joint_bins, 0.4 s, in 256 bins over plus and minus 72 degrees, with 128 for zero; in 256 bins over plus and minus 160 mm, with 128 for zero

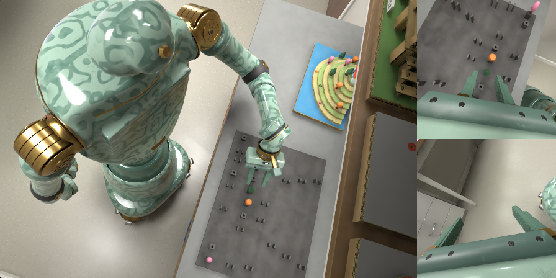R joints -2 21 -98 29 -83 51 26, -215 -260 529, -81 25 -53, 53 71 -47, 110. L joints 34 33 -33 119 86 -109 29, 459 133 932, 29 -39 -87, -82 -57 -1, 38. Torso joints 342. Base. Camera 425 -224 1945, -16 32 -93, 73 68 11

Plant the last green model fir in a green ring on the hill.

128 128 128 128 128 128 128 255 124 125 127 124 121 133 122 80 128 128 128 128
